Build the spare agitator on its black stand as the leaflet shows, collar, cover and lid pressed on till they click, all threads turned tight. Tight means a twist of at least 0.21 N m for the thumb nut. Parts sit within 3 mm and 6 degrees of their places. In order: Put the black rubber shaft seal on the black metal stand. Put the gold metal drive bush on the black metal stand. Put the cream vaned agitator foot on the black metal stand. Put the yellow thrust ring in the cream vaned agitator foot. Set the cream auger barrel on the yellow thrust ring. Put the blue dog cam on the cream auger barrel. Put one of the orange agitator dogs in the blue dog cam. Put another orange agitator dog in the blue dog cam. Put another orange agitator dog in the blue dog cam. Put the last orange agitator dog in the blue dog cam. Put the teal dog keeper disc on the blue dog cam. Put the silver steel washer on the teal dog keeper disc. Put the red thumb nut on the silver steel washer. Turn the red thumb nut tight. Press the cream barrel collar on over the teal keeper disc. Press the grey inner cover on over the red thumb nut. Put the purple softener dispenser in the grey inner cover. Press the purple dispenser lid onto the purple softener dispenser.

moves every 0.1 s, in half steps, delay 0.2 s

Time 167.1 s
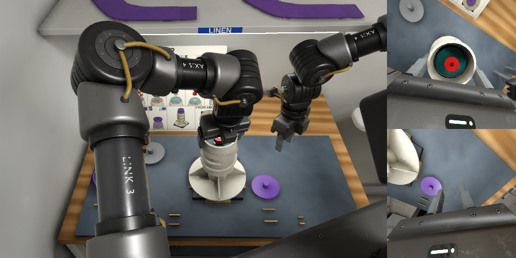C546 R562673395500600500572500570038e615572390 L514655385493594532597498525093e468564341

L500544500
L500552500
L500556500
L500558500
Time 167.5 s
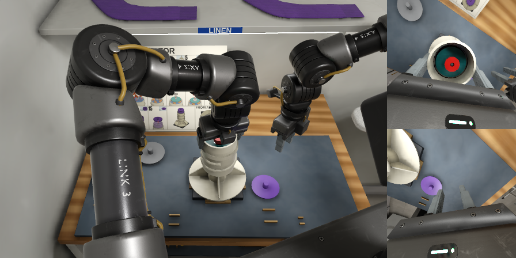C546 R562673395500600500572500570038e615572390 L513656385495594532597496525093e466565341

L500554500
L500542500
R500504508 L500504508498500500500
R501504506
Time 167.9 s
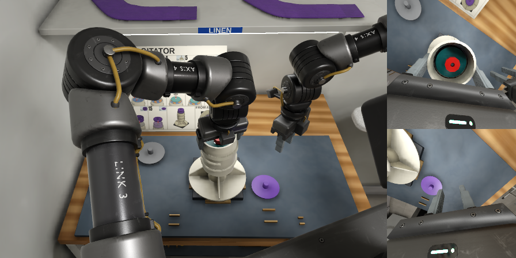C546 R562673395500600500572500570038e615572390 L513656385497594533596494526093e465565341

L500502508500500500500
hold
hold
L500502502
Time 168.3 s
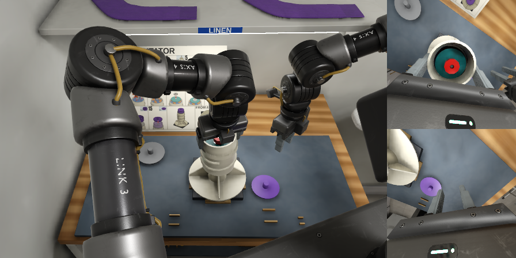C546 R562673396500600500572500570038e615572390 L513656386497595532597495526093e465565341

R498502502
hold
R500500500
hold
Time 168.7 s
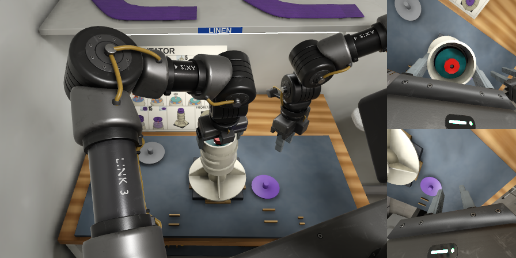C546 R562673395500600500572500570038e615572390 L513656386497595532596494526093e465565341

L502500500
L502496500500500502500
L502490498499500506500
L500484498498500508500
L501484496498500508500
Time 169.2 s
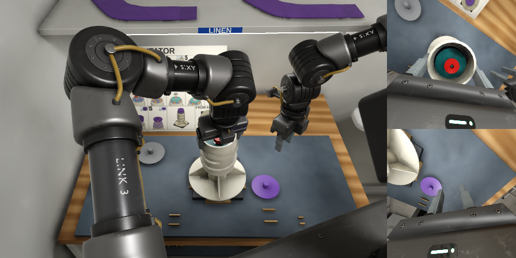C546 R562673395500600500572500570038e615572390 L514656386497595532596495526093e465565341

hold
hold
hold
hold
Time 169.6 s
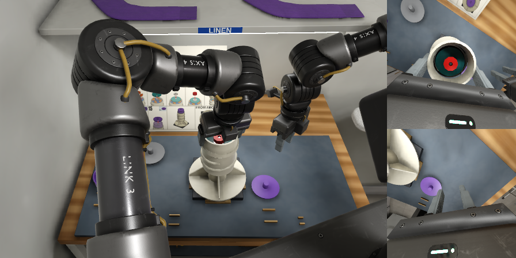C546 R562673395500600500572500570038e615572390 L514653386492595531597499526093e469563341

hold
hold
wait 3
L500504500504500501500
L500506500
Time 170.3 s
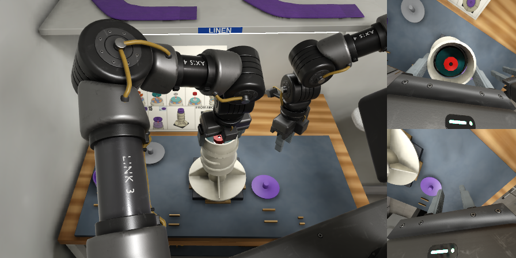C546 R562673395500600500572500570038e615572390 L514654386492595531597499526093e469563341

L500506500504500501500
L500502500
hold
hold
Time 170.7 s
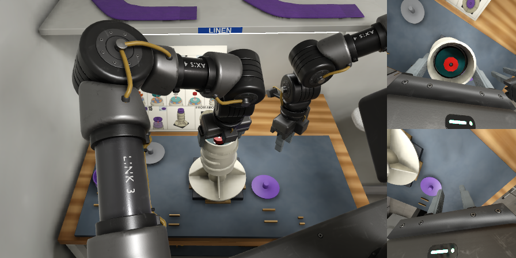C546 R562673395500600500572500570038e615572390 L514654386492594533597499526093e469563341

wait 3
L500502500500500502500
L500504500
L500506500
L500506500
hold
